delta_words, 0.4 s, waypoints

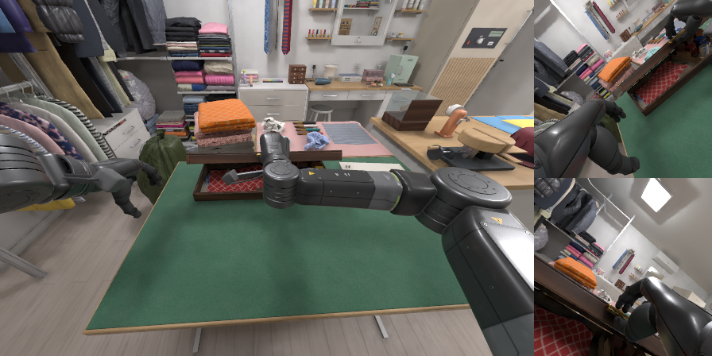R 2 294 468, -4 70 71, -3 -71 70, 12, tips 15 33 123, 24 59 125, 6 61 125, -9 40 62, -21 40 56. L -278 300 291, 1 98 18, -5 18 -98, 72, tips 15 -3 124, 24 -90 125, 7 -90 126, -10 -40 66, -21 -39 59. Base. Head -3 30. Camera 1268, 1 64 77, 100 -1 0

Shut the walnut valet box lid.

R right 1 down 26 near 17 tipaway 4 open 6t500497501i500504501m500502500r500499504l500499503 L right 0 open 1t500499500i500500500m500500500r500500500l500500500 B500500500
